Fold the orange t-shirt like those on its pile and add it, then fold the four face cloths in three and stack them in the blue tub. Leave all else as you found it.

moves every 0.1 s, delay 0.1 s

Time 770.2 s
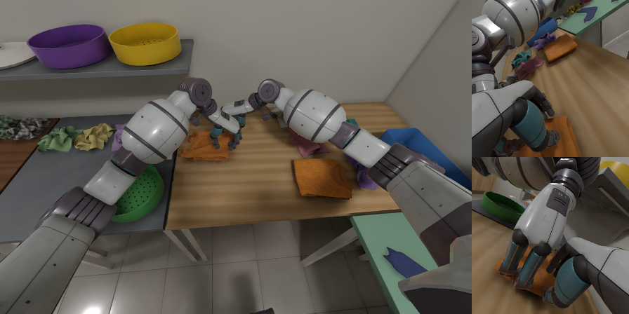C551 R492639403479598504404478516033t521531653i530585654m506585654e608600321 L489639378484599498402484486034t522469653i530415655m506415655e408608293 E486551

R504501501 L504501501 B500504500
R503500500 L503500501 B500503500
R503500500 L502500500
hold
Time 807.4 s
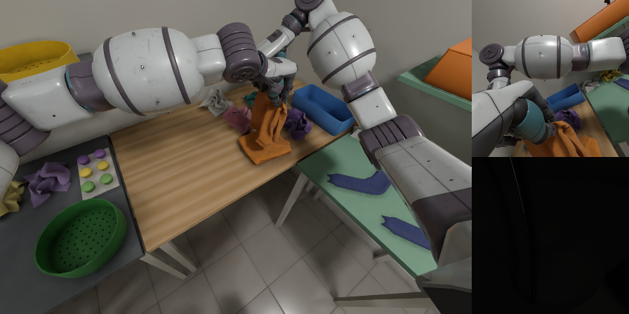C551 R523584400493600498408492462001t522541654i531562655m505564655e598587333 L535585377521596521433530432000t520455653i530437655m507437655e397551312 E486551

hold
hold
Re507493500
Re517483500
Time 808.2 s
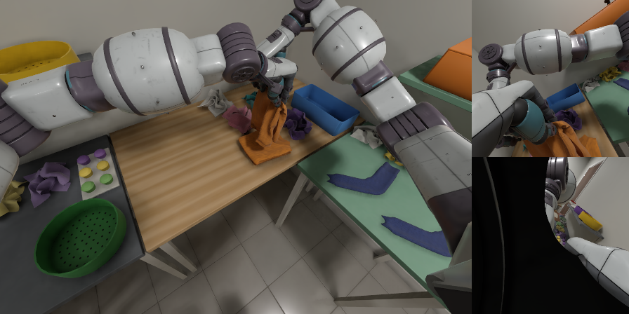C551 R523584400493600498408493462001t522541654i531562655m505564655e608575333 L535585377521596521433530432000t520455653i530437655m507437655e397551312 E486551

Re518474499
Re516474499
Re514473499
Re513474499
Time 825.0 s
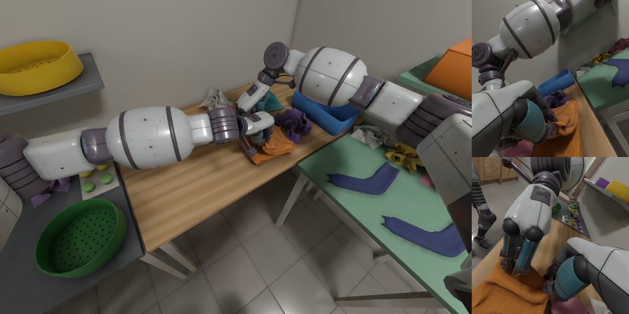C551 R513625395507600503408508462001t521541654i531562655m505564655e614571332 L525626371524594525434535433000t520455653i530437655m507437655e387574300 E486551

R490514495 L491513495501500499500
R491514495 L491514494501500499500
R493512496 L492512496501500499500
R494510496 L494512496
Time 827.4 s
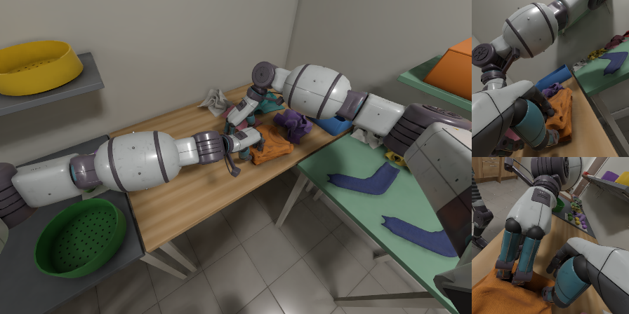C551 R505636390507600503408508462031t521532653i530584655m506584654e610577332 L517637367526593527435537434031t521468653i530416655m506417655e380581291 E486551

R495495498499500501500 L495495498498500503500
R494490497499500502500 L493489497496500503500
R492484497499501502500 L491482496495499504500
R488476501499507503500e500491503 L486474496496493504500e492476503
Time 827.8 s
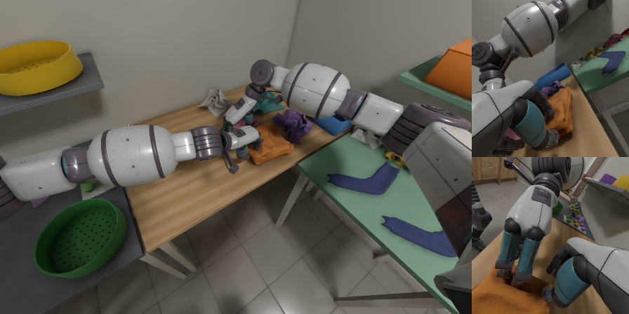C551 R502632389505600502407506462030t521532653i530583655m506583654e609576333 L514632365522595522434531432031t521468653i530417655m506417655e378574293 E486551

R482471505499513504500e500489503 L480468495496487503500e490482498
R479472508499517504500 L472469494496484502500e486488492
R477477511499518504500 L467475493496483502500e484490489
R478484512500518503500 L464483491497484502500e482492486
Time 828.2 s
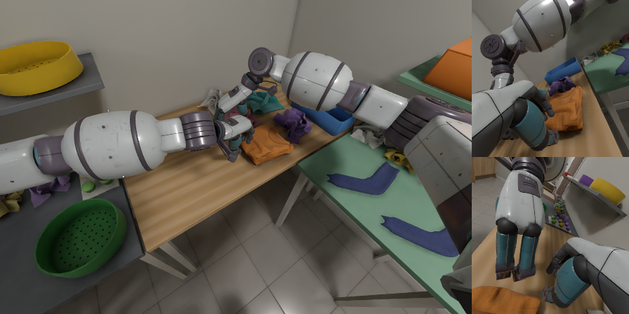C551 R493621392500600500401500484030t521532653i530583655m506583654e608573335 L503621363514597521449525418031t521468653i530417655m506417655e372568291 E486551

R479488512501518503500 L462487490498485502500e481493483
R481492510501517503500 L461492488497486501500e480495481
R482493509501516503500 L462493487497487501500e479495480
R484495509501515503500 L462495487498488501500e480495479
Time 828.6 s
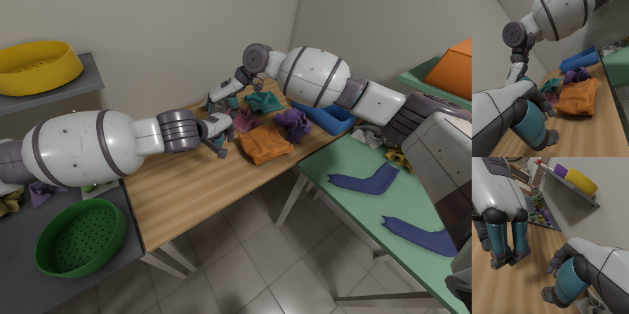C551 R485616397497600500400497509030t521532653i530583655m506583654e607571336 L486616358508598519466521408031t521468653i530417655m506417655e364566282 E486551

R485496509501514503500 L462495487498489501500e480494477
R487497508501513502500 L464497487498490501500e481494477
R489498507501512502500 L466498487498491501500
R491498507501511502500 L469499488498492501500
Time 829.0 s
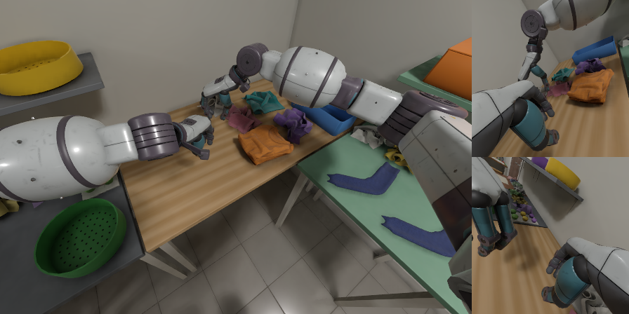C551 R479615400494600502404493528030t521532653i530583655m506583654e605571337 L471615352505598518480519404031t521468653i530417655m506417655e356564272 E486551

R491499507501510502500 L471499489498493501500
R492499506501508501500 L474499490498494501500e487493482
R493500505501507501500 L475499490498494501500e489493483
R493499505501507501500 L477499490499494501500e489494483
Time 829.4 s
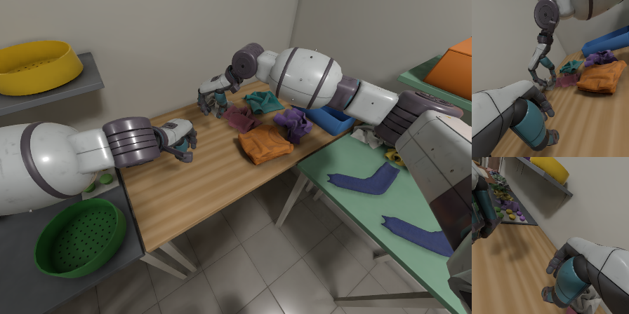C551 R476614403492600504409491540030t521532653i530583655m506583654e603571337 L459614347502599516490516402031t521468653i530417655m506417655e350562263 E486551

R494500504500506501500 L480500491499495501500
R497500502500504501500 L488501494
L495500499
R501500501
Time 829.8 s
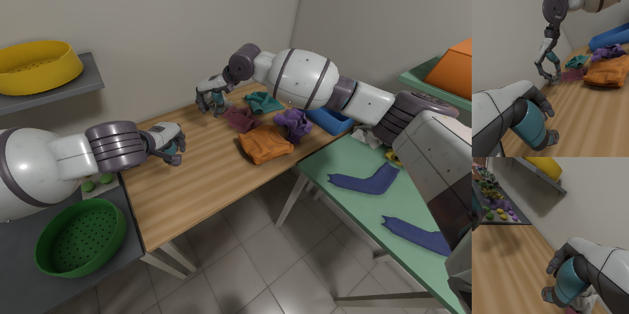C551 R474614404491599504412490546030t521532653i530583655m506583654e603572337 L454614345501599515494515401031t521468653i530417655m506417655e347561259 E486551

hold
hold
hold
Re498506499
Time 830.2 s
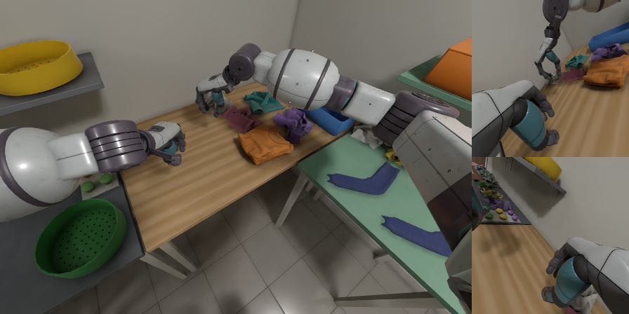C551 R474614404491599505412490546030t521532653i530583655m506583654e603572337 L454614345501599515494515401031t521468653i530417655m506417655e347561259 E486551

Re494519496
R500501500e490530493
Re488534492 L500500500
Re486534491
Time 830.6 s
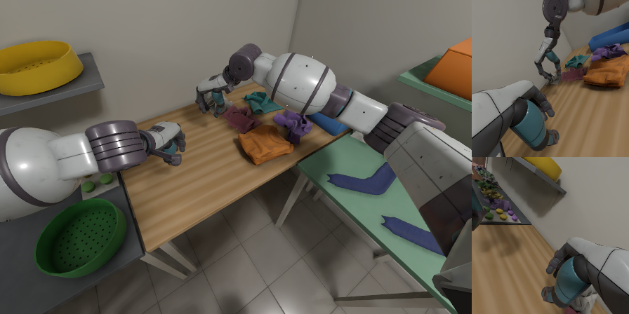C551 R474614404491599504412490546030t521532653i530583655m506583654e599583335 L454614345501599515494515401031t521468653i530417655m506417655e347561259 E486551

Re484533491
R499499500e481533490
Re479533489
Re477532489
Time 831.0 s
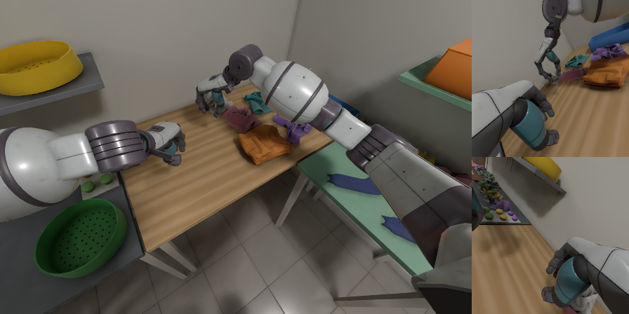C551 R474614404490599504412490546030t521532653i530583655m506583654e592597330 L454614345501599515494515401031t521468653i530417655m506417655e347561259 E486551

Re475531489
Re473530488
Re471528488
Re469527488
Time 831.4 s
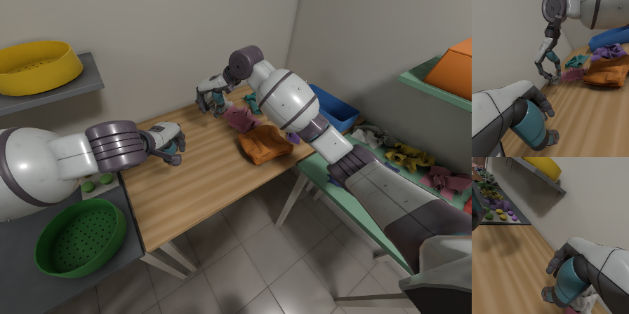C551 R474614404490599504412489546030t521532653i530583655m506583654e581610325 L454614345501599515494515401031t521468653i530417655m506417655e347561259 E486551

Re466526487
Re464524487
Re463521487
R498500499e462519487
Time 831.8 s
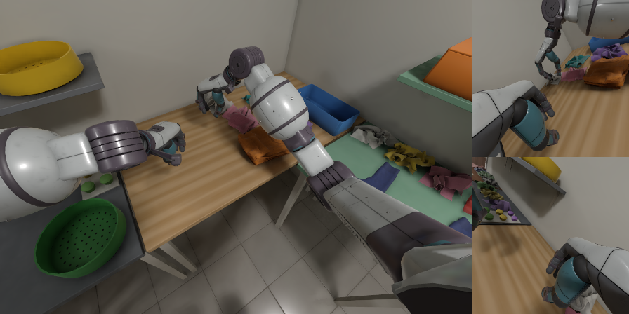C551 R474614404490599504412489546030t521532653i530583655m506583654e567620319 L454614345501599515494515401031t521468653i530417655m506417655e347561259 E486551

Re463515488
hold
R499500500e491502498
Re497500500
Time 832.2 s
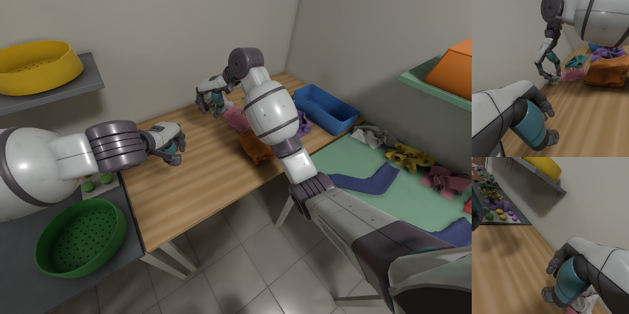C551 R474614404491599504412490546030t521532653i530583655m506583654e557625316 L454614345501599515494515401031t521468653i530417655m506417655e347561259 E486551

R500500500
hold
hold
Le502511498
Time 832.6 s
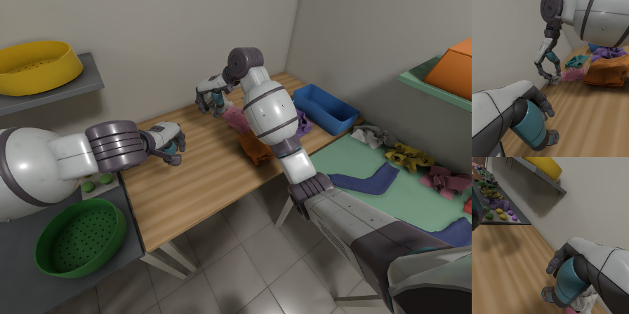C551 R474614404491599504412490546030t521532653i530583655m506583654e557625316 L454614345501599515494515401031t521468653i530417655m506417655e347561259 E486551

Le503523495
Le504528494
Le505528493
Le506528493
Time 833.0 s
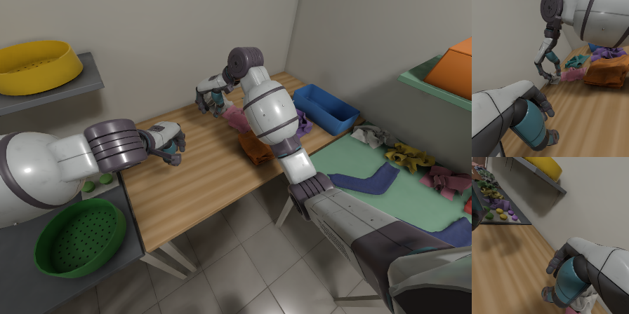C551 R474614404491599505412490546030t521532653i530583655m506583654e557625316 L454614345501599515494515401031t521468653i530417655m506417655e349571257 E486551

Le507528493
Le508529494
L501501500e509529494
Le510529494
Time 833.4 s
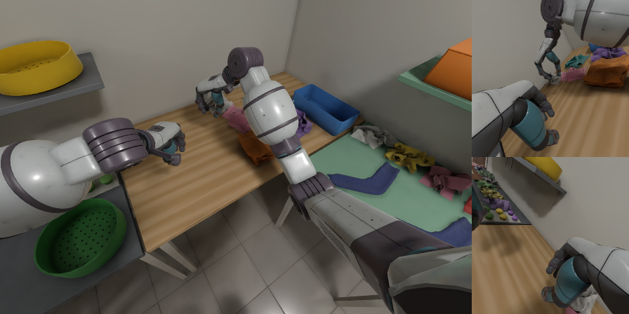C551 R474614404491599504412490546030t521532653i530583655m506583654e557625316 L454614345501599515494515401031t521468653i530417655m506417655e352583254 E486551

Le511528494
Le513529494
Le514530494
L500500500500499500500e516530494
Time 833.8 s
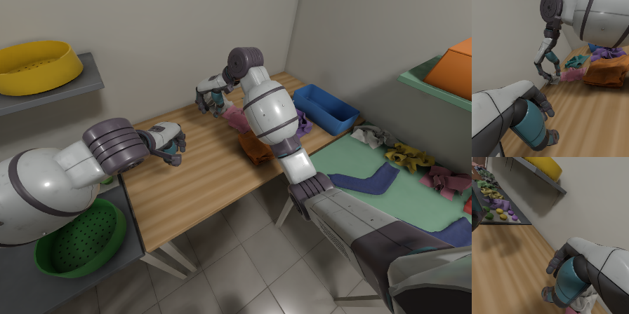C551 R474614404491599505412490546030t521532653i530583655m506583654e557625316 L454614345501599515494515401031t521468653i530417655m506417655e357595251 E486551

Le517530494
Le518530494
Le520531494
Le522531495
